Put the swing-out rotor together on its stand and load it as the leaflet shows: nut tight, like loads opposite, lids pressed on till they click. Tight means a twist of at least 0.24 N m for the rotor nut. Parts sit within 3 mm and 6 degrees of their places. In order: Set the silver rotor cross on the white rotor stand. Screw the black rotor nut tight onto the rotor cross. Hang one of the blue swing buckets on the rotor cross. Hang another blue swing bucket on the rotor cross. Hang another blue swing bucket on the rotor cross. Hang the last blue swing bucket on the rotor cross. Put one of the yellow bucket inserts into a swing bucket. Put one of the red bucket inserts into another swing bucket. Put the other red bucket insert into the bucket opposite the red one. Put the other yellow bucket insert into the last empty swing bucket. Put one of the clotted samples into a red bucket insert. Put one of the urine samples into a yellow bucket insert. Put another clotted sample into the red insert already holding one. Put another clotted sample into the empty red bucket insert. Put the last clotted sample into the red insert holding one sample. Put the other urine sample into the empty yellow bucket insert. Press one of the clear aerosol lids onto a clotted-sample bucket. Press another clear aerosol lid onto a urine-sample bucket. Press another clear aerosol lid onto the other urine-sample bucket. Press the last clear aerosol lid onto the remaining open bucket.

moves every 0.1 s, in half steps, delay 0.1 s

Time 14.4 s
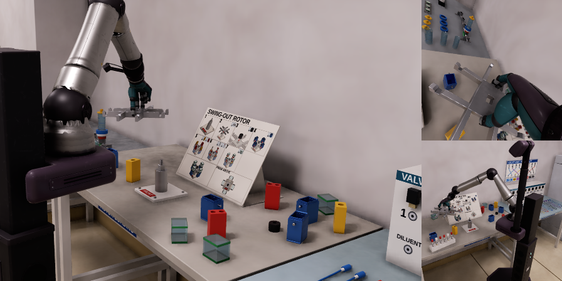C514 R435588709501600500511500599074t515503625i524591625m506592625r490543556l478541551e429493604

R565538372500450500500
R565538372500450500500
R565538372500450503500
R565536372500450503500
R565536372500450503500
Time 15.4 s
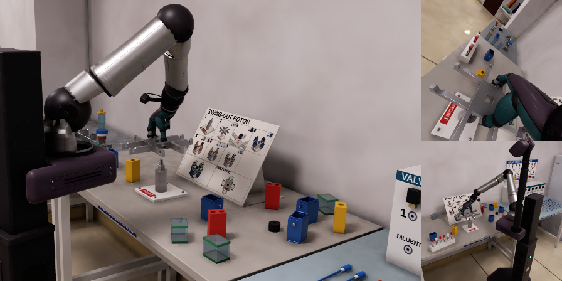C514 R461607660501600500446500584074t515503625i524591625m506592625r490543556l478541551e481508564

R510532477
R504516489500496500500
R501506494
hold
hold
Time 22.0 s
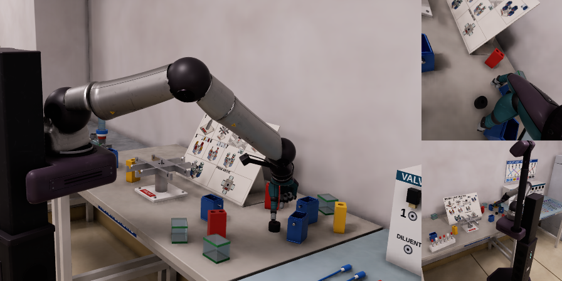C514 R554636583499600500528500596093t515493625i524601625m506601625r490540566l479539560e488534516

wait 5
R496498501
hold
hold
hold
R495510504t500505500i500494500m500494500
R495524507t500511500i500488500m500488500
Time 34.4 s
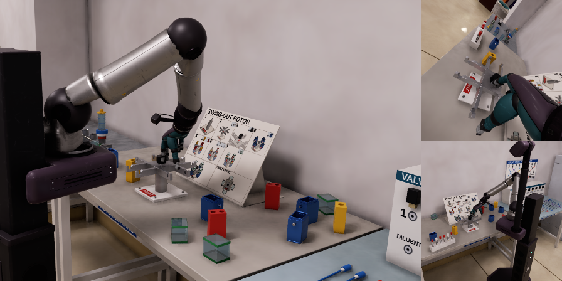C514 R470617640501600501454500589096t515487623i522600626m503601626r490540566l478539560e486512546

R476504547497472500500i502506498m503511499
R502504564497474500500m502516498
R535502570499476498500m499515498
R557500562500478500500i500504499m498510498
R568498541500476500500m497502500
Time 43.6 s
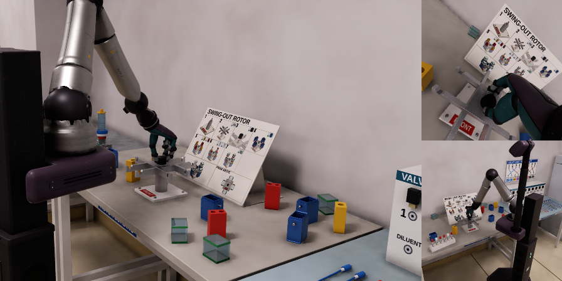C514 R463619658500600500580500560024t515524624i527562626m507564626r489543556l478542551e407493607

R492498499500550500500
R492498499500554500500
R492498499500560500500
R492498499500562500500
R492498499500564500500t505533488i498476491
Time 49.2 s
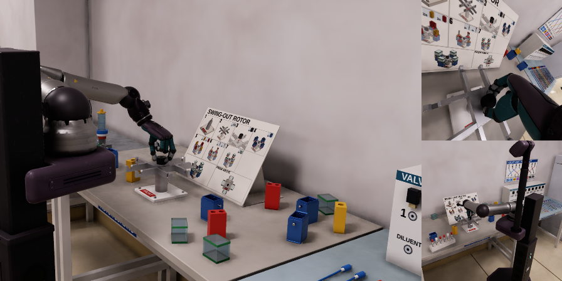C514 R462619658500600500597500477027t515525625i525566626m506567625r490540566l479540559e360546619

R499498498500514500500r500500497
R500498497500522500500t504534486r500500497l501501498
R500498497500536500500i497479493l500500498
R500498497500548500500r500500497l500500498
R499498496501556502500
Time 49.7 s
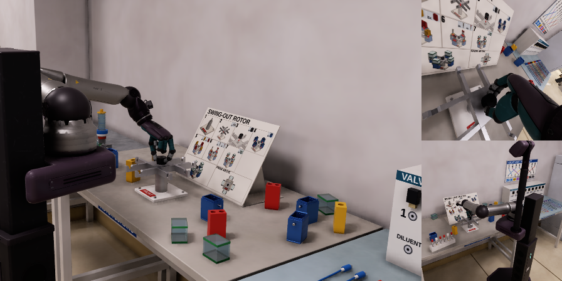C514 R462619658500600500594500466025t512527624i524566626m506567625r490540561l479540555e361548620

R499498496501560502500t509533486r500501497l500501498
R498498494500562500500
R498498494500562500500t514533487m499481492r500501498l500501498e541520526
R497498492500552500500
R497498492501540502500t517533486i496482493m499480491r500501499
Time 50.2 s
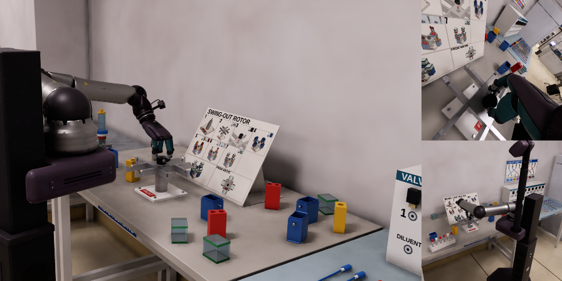C514 R463619658501600500575500433023t506528623i525564625m506568625r490541558l478541552e367553625

R500498497500500500500
Rt519533486r500501499l500501499
hold
Rt520534486i495482493r499501499
hold
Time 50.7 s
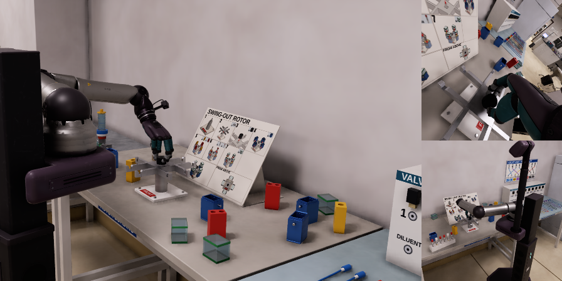C514 R463619658501600500570499428023t507528623i526563625m506567625r490542556l478542551e368554626

Rt518533487m500481492
Rt509517496i497491498m500491497
R500496497t499500500i500501500m499500500r501500500
Rt499498500i500502500m499502500
R500494497t500496500i500504500m500504500
R499488496t503489500i501512500m500511500r500498502l501498502
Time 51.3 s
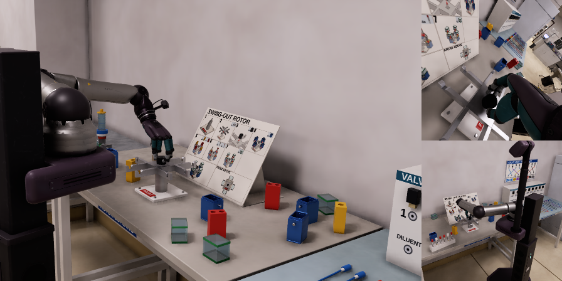C514 R463619658501600500570499429028t507525624i526566626m505570626r490543556l478542551e369553626

R499478496t506482500i498521499m501518499r500499504l500499503
R500468497t506487500i498516499m501511499r500499504l501497504
R500460497i498508500m501505500r500499506l500499505
R500464497i499500500
Rt501500500r499500504l500500503
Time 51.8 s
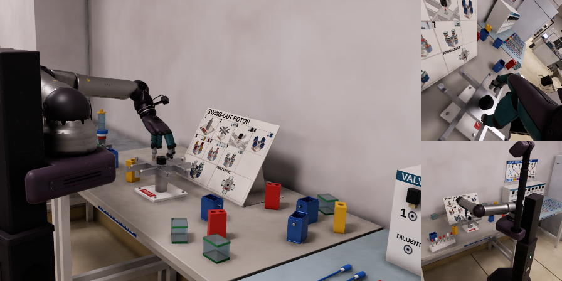C514 R463614658501600500570499428061t514509624i525585625m507585625r491540562l478539556e369551626

R500488497t501501501r500500502
Rt501501501r500500502l501500502
hold
hold
R500494497t500497500i500503500m500503500
R502488493500498500500
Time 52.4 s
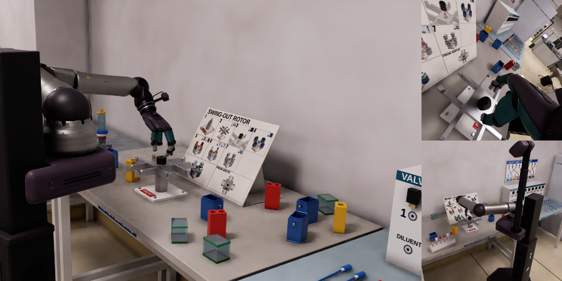C514 R463611658501600500570499428060t515509625i524584625m507585626r490540566l479539559e369549626

R510482484500490500500m500502500
R519480472500482500500e484492490
R529486456500470500500
R538494445500462500500
R544502437500454500500
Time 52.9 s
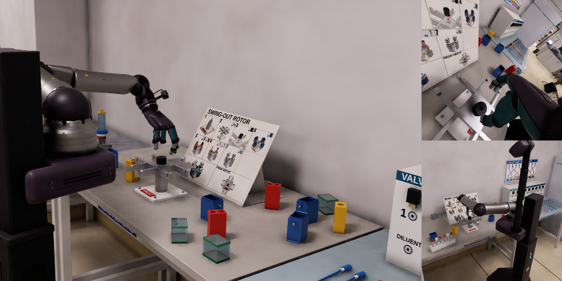C514 R466609654501600500577499436065t515507625i524587625m507587626r490540566l479539559e367547624

R548506432500452500500
R551506429502450499500
R550508428502450499500
R550508428500450497500e527428492
R550510428499450498500e545410493
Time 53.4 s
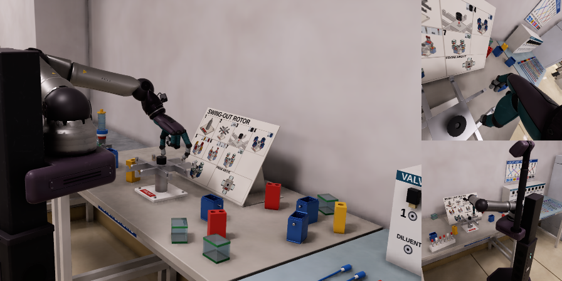C514 R475610642500600501594500465065t515507625i524587625m507587626r490540566l479539559e366538622

R551510429500450500500e574386490
R551508429500450500500
R550508430500452500500
R546508433500454497500
R540508438499458498500
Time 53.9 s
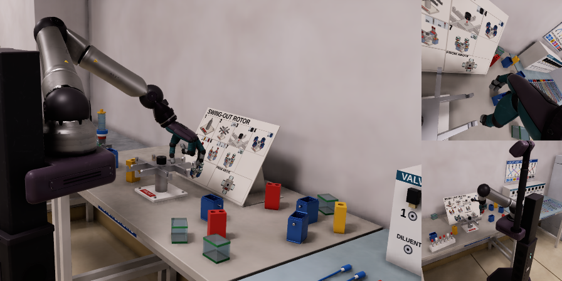C514 R485613628499600501600501498065t515507625i524587625m507587626r490540566l479539559e382514619

R535504447500464497500
R531498455500468497500
R530494461502468496500
R533494461500466497500e640450384
R535498457502464499500e624470392
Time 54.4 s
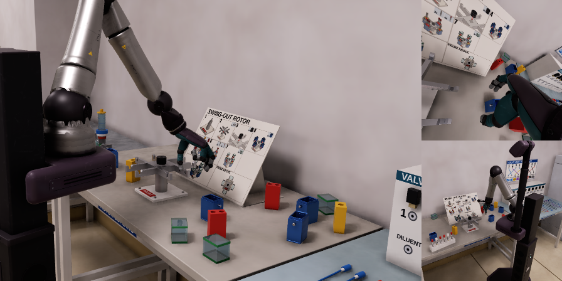C514 R492614618499600500597501522065t515507625i524587625m507587626r490540566l479539559e421487598

R538500452502462499500e612482396
R542504447503460500500e607490390
R545506441503456500500e603498385
R544510437503454500500
R543516438502456499500
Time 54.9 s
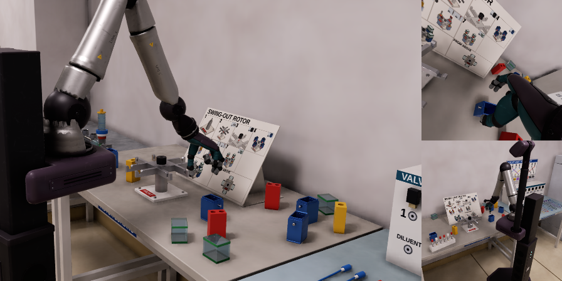C514 R500615609500600500588500548065t515507625i524587625m507587626r490540566l479539559e444483578

R536526449502464499500
R526534462500474500500
R514534476501484502500
R507528487
hold
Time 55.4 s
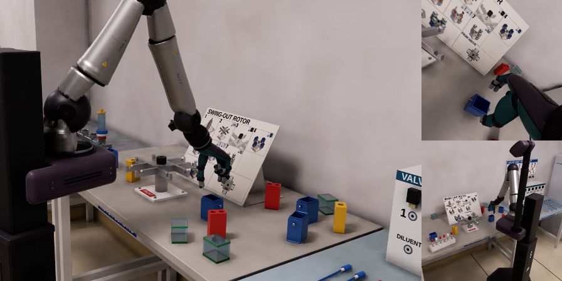C514 R506621601500600500576500565065t515507625i524587625m507587626r490540566l479539559e460487560

hold
R499502498
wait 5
R496500498
hold
hold
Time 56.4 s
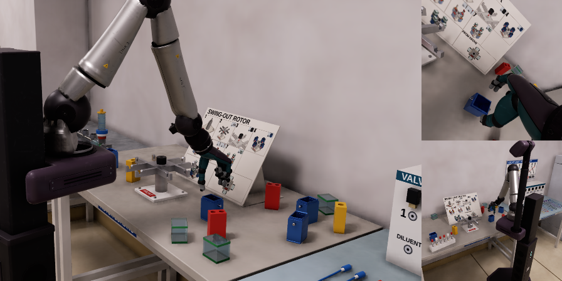C514 R506622600500600501576500565065t515507625i524587625m507587626r490540566l479539559e463489559

hold
R499514498499500498500t500505500i500494500m500495500
R499530498
R499552498m500495500
R499562498t500504499i499498500
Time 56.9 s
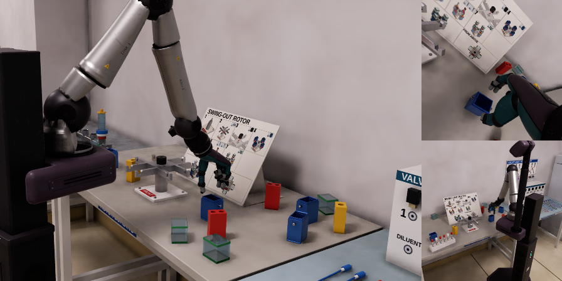C514 R506625600500600500576500565057t515511625i524582625m507583626r490540566l479539559e464490561

R499556498t501514499i499493500m500493499r500500498l500500498
R499540498t500503500i500498500m500497499r499500500l500499500
R499522498t500497500i500502500m500501500r500500501
Rl500500501
Rt500496500
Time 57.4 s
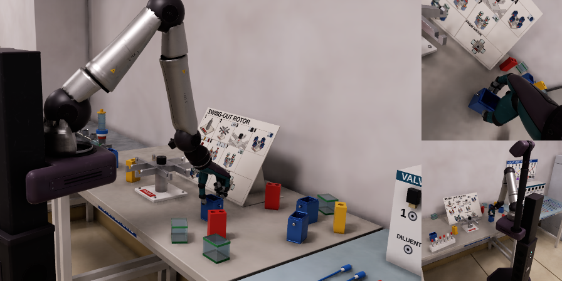C514 R506634600500600500576500565050t515515624i524580625m507580625r490540566l479539559e471497565

hold
hold
Rt500512500i500488500m500488500
R499500498t501510499i500496500m500496499r500500499
R499502498t500504500i500497500m500497500r499500500
Rt500503499i500497499m500497499
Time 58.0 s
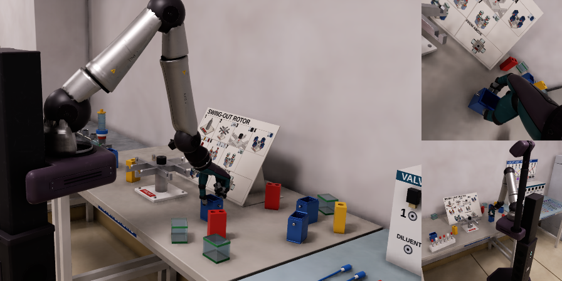C514 R506635600500600500576500565040t515520624i524575625m507575625r490540566l479539559e472497566

R497502500t501518496i499489498m499489497r500500498l500500498
Rt503531491i499483497m499483495r500500497
R497490500t503535488i498482496m499482494l501500497
R499474498i498482496r500500497
R499444498t504535488r500500497l501501498
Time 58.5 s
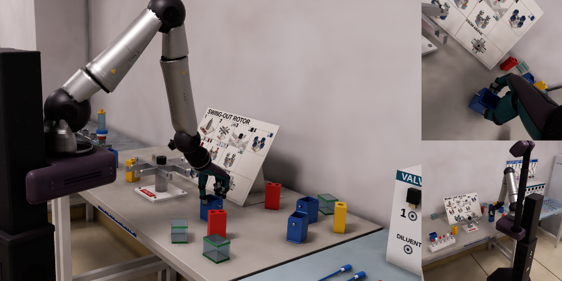C514 R506635600500600500576500565036t515522624i523573625m506573625r490540563l479539557e472498566

R499412498l501501498
R499382498r500500497l500500498
R498362501l500500498
R497358505t503533488r500501497l500500498
R492366516499500498500
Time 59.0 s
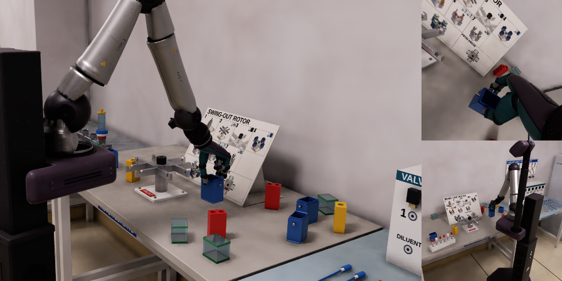C514 R506615601500600500576500565036t515522624i523573625m506573625r490540559l479540553e459486557

R485396540t503532489i499483496m500484495r500501498l500501498
R477428564496502498500
R472460581496502498500
R471480586496502498500t503531490i498484496r500501499l500501499
R472490584498502497500t503530490m499484495
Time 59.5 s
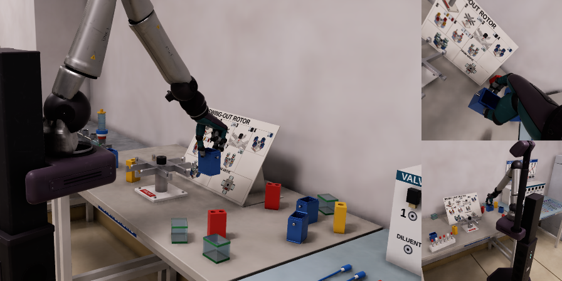C514 R503599610501600498576500565036t515522624i524573625m507573625r490541557l478541551e442478555

R472492581498504497500t502529491i498485496m499485495r500502499
R470494585498504497500
R468496592498504497500
R465496601496504495500
R461496615496504495500e437524601
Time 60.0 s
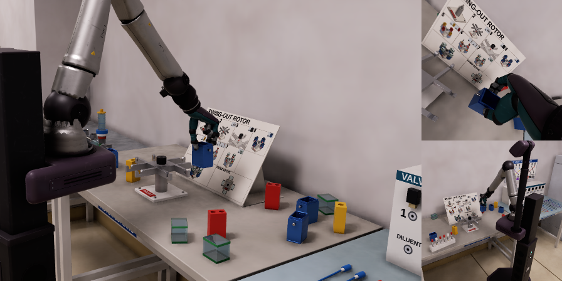C514 R497598627502600496578501563036t515522624i523573625m507573625r490543556l478542551e433478573

R455494630495504494500e434530600
R451496641495504494500
R449498645495504494500
R449500645495504494500
R452502640495504494500
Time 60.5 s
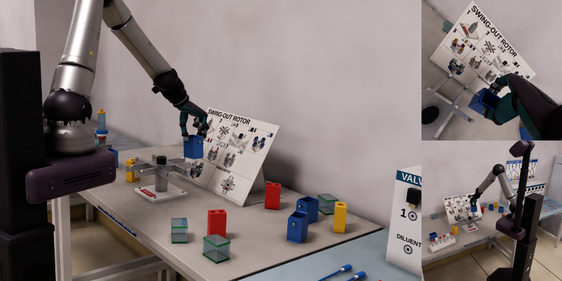C514 R489598654506600492580500560036t515522624i523573625m507573625r490543556l478542551e421483593

R460514618496504495500
R469526590
R479532555499502498500
R489528529
R495518509
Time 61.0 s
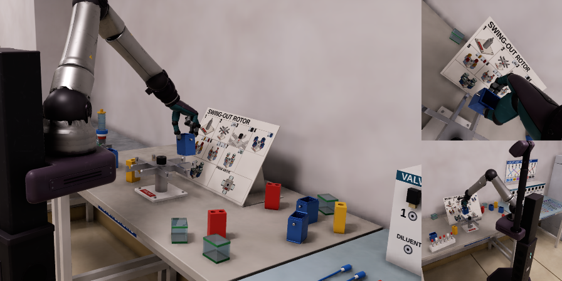C514 R482602674508599489581500559036t515522624i523573625m507573625r490543556l478542551e415493607

hold
hold
R500500497
hold
hold
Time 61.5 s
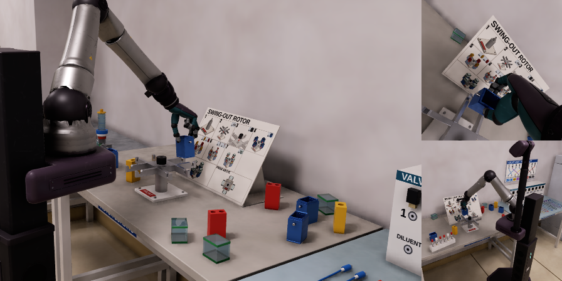C514 R482604675508599489581500559036t515522624i523573625m507573625r490543556l478542551e414495609

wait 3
R502496496
hold
hold
R505498496
R506500495499502498500
R506502495
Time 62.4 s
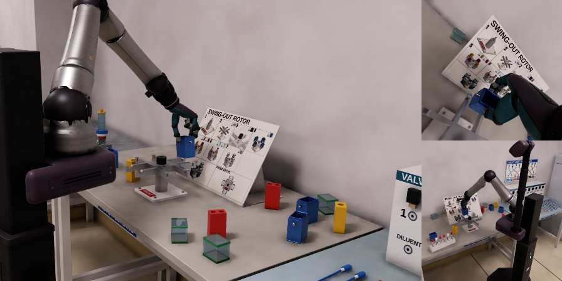C514 R482604674508599489581500559036t515522624i523573625m507573625r490543556l478542551e414495609

R505504496
R502506496
R500508497
R499508498
R498508501501500502500t503530490
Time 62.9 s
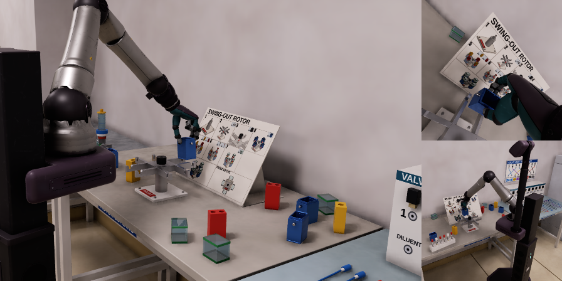C514 R483606674509599489582500558036t515522624i523573625m507573625r490543556l478542551e414496611

R500512497505500503500
R504518492511500507500
R508532484516500510500
R511546481518500514500
R510562484516500510500
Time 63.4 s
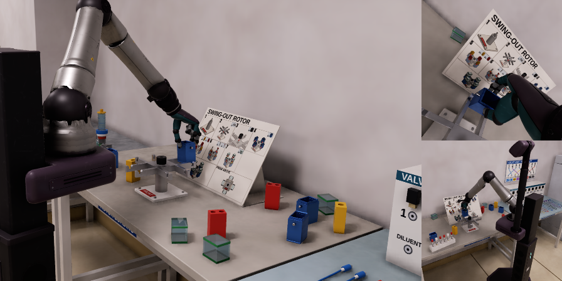C514 R483610674505600494582500558036t515522624i523573625m507573625r490543556l478542551e416497611

R507568489
R502560493
R501546494
R501530494
hold
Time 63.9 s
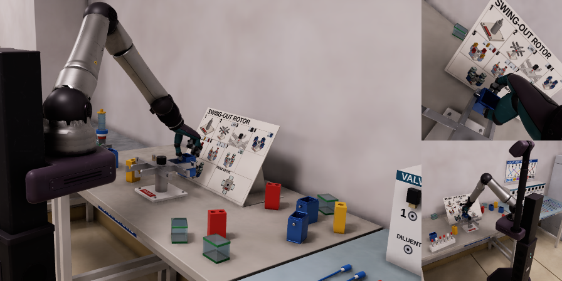C514 R484622673501600500582499558036t515522624i523573625m507573625r490543556l478542551e420502616

R502508496
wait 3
Rt502524494i499488498m499488497
R500496497t501508498i500496499m500496499
Rt500499500i500501500m500501500
R500494497t500497500i500503500m500503500
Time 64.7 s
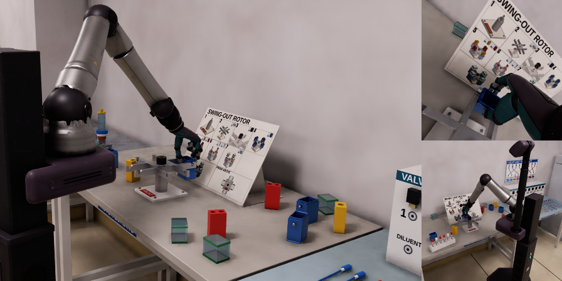C514 R484624673501600500582499558038t516521624i524573625m506573625r490543556l478542551e420504618

R500490497t500496500i500505500m500505500
R502482496t500484500i500516500m500515500r500498504l501498504
R508462491500504500500t500486500i500512500m500512500r500499504l500499503
R521444481500510500500t500491500i500507500m500507500r500498507l501498506
R546438464500520500500t500499500l500499503
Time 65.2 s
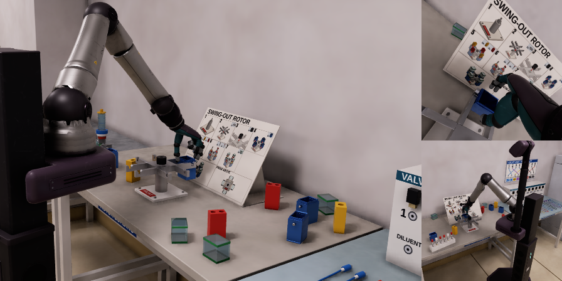C514 R485620672501600500582499557067t515506624i524588625m507587625r490541559l478540554e420502616

R571444444500532500500i500499500r499500504l500500503
R592456430500542500500r500500502l500500502
R606468421501548502500r500500502
R612476416500550500500
R617482413500552500500r500500501l500500501
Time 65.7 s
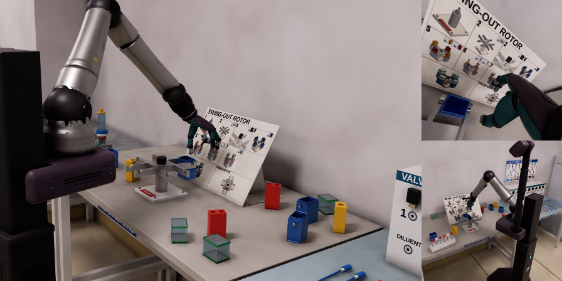C514 R500611661501600500593500536066t515506624i524587625m507587626r490540565l478539558e423498611

R616486411500552500500
R616490411500554500500
R616494411500554500500l501500501e559526507
R616496411500554500500
R616498411500552500500
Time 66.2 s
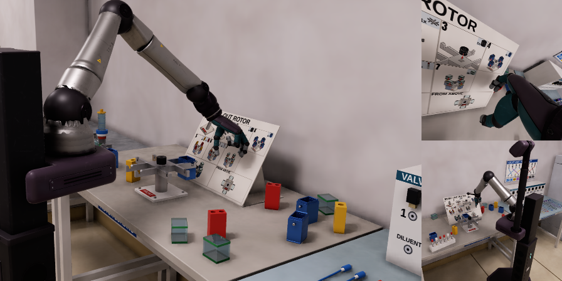C514 R525609643500600499600500497066t515506624i524587625m507587626r490541566l479539560e435502612

R616500411500552500500
R616500411500552500500
R617500410500554500500
R616504411502552499500
R616508411502552499500
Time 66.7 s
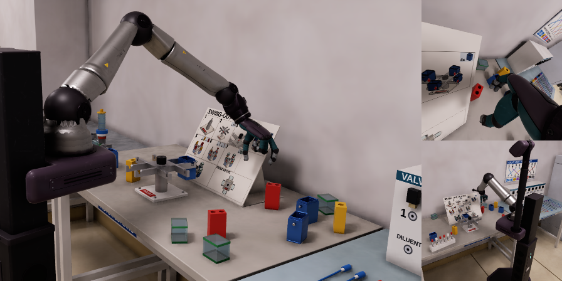C514 R546609627499600499594500465066t515506624i524587625m507587626r490541566l479539560e446508612

R616516411500552497500
R616522411499552498500
R614530415500552500500
R606534419500550500500
R590542429500542500500
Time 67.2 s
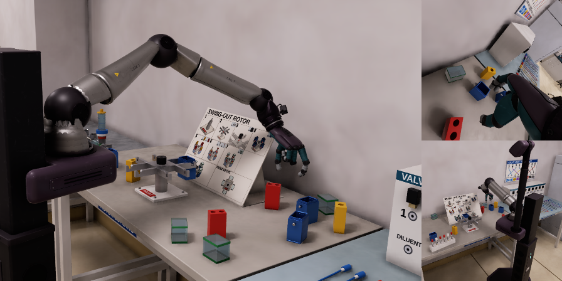C514 R569613611500600500575500434066t515506624i524587625m507587626r490541566l479539560e465524610

R568548444502532499500
R541546465502520499500
R521536481
R507522492
hold
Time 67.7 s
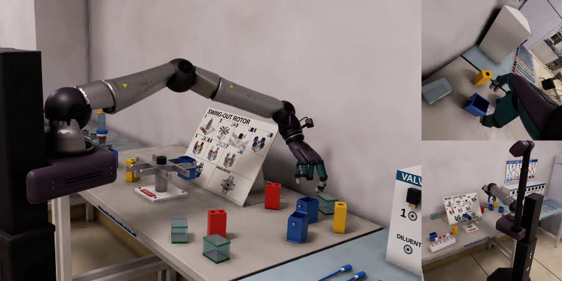C514 R581621602500600500562500422066t515506624i524587625m507587626r490541566l479539560e479540603

hold
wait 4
R497498500
R496498501
hold
hold
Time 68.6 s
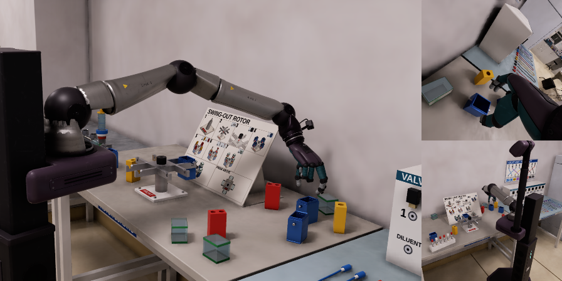C514 R581622602500600500562500422066t515506624i524587625m507587626r490541566l479539560e479542603

hold
hold
R499514498t500505500i500495500m500495500
R499530498
R499552498t500505500i500495500m500495500
R499562498t500505500
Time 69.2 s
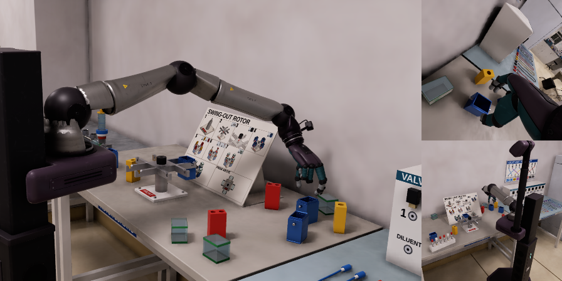C514 R581624602500600500562500422059t515510624i524583625m506584626r490541566l479539560e479543603

R498556497t500515499i500493500m500493499r500500498l500500498
R498542497t500505500i500497500m500497499r500499500l500500499
Rt500497500i500501500m500501500r500500501l500499500
Rt499492500l500500501
Rl500500501
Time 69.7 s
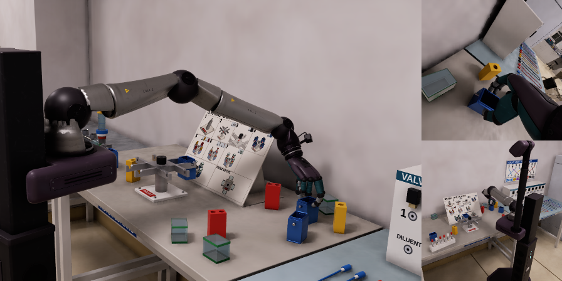C514 R581634602500600500562500422046t515518624i524579625m506579625r490540565l479539559e481549603

R497500500t500498500
hold
hold
R499500498t500512500i500488500m500488500
Rt500509499i500496499m500496499r500500499l500500499
R499502498t500504500i500497500m500497500r500499500l501500500
